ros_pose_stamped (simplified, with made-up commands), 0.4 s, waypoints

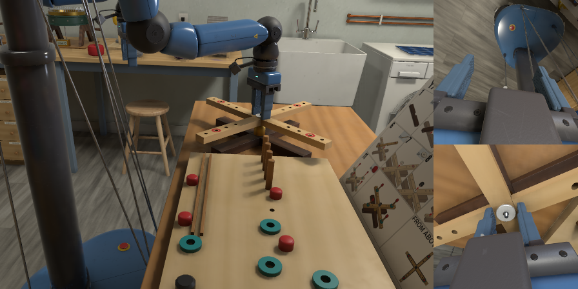R 459 -186 90, 1 0 -100, 9 -100 0, 36. L 165 205 176, 0 0 -100, 0 -100 0, 94. Base. Camera -48 -1035 438, 36 83 -42, 92 -39 3
right_pose: {position: {x: 0.4591, y: -0.1860, z: 0.0900}, orientation: {x: 0.999, y: 0.045, z: 0.003, w: 0.002}}
right_gripper: {position: 0.0356}
left_pose: {position: {x: 0.1653, y: 0.2051, z: 0.1756}, orientation: {x: -1.000, y: 0.000, z: 0.000, w: 0.000}}
left_gripper: {position: 0.0940}
base: {forward: 0.0000, left: 0.0000, turn_left: 0.000}

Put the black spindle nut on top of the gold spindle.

right_pose: {position: {x: 0.4567, y: -0.1887, z: 0.0958}, orientation: {x: 0.999, y: 0.045, z: 0.003, w: 0.002}}
right_gripper: {position: 0.0456}
left_pose: {position: {x: 0.1654, y: 0.2050, z: 0.1755}, orientation: {x: -1.000, y: 0.000, z: 0.000, w: 0.000}}
base: {forward: -0.0001, left: -0.0005, turn_left: 0.000}
